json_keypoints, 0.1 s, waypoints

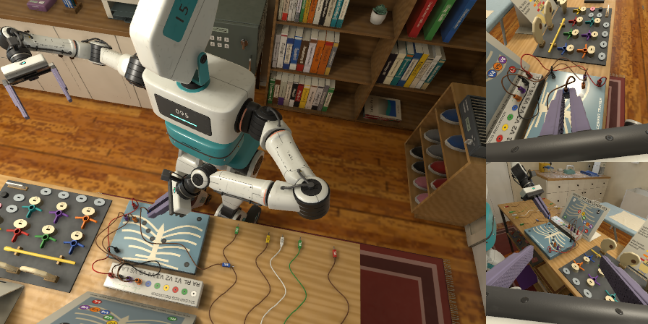R 309 -431 352, 42 79 -44, 88 -47 0, 128. L 410 29 198, 44 -56 -71, -79 -61 0, 11. Base. Camera 639 459 1145, -48 -24 -84, -47 88 2
{"right": {"points": [258.9, -526.6, 405.4, 244.0, -396.7, 352.6, 374.7, -466.2, 352.3]}, "left": {"points": [357.7, 95.8, 282.4, 397.8, 19.3, 197.7, 422.2, 38.1, 197.8]}, "base": [0.0, 0.0, 0.000]}

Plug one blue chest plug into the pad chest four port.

{"right": {"points": [259.0, -526.1, 405.5, 244.1, -396.2, 352.8, 374.8, -465.6, 352.5]}, "left": {"points": [358.3, 76.3, 259.4, 403.3, 3.1, 175.1, 419.0, 15.5, 175.1]}, "base": [-0.3, 0.0, 0.000]}
